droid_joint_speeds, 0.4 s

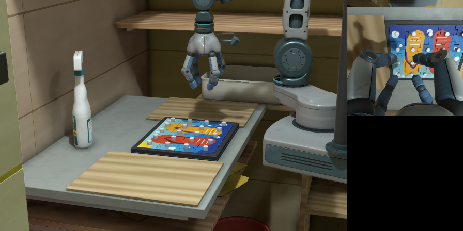R joints 37 -62 -9 125 1 64 -36, 436 15 166, 1 0 -100, 48 88 0, 50, tips 0 -35 158, 35 0 158, 0 35 158, -34 0 158. Torso joints 549. Base. Camera -466 1528 614, 53 -79 -30, -83 -55 -2

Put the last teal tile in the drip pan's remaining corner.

[0.00, -0.01, -0.03, 0.01, 0.00, 0.02, 0.01, 0.69, 0.000, 0.000, 0.000, 0.000, 0.000, 0.000, 0.000, 0.000, 0.000, 0.000, 0.000, 0.000, 0.000, 0.000, 0.000, 0.000]
